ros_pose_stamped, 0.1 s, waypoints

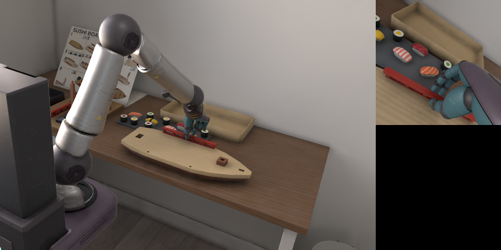R 553 -106 70, 0 14 -99, 100 3 1, 9, tips 14 35 124, 24 59 125, 6 59 125, -11 43 56, -22 39 53. Base. Camera -534 -589 721, 81 37 -46, 46 -88 10
pose: {position: {x: 0.5525, y: -0.1055, z: 0.0703}, orientation: {x: -0.694, y: -0.717, z: -0.051, w: 0.046}}
gripper: {position: 0.0089}
thumb: {thumb_x: 0.0145, thumb_y: 0.0346, thumb_z: 0.1245}
index: {index_x: 0.0236, index_y: 0.0586, index_z: 0.1250}
middle: {middle_x: 0.0056, middle_y: 0.0586, middle_z: 0.1252}
ring: {ring_x: -0.0106, ring_y: 0.0433, ring_z: 0.0560}
little: {little_x: -0.0218, little_y: 0.0392, little_z: 0.0534}
base: {forward: 0.0000, left: 0.0000, turn_left: 0.000}

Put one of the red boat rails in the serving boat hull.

pose: {position: {x: 0.5524, y: -0.1055, z: 0.0700}, orientation: {x: -0.694, y: -0.717, z: -0.051, w: 0.046}}
gripper: {position: 0.0165}
thumb: {thumb_x: 0.0145, thumb_y: 0.0297, thumb_z: 0.1244}
index: {index_x: 0.0236, index_y: 0.0646, index_z: 0.1250}
middle: {middle_x: 0.0056, middle_y: 0.0641, middle_z: 0.1252}
ring: {ring_x: -0.0107, ring_y: 0.0429, ring_z: 0.0567}
little: {little_x: -0.0210, little_y: 0.0406, little_z: 0.0527}
base: {forward: 0.0001, left: -0.0001, turn_left: 0.000}
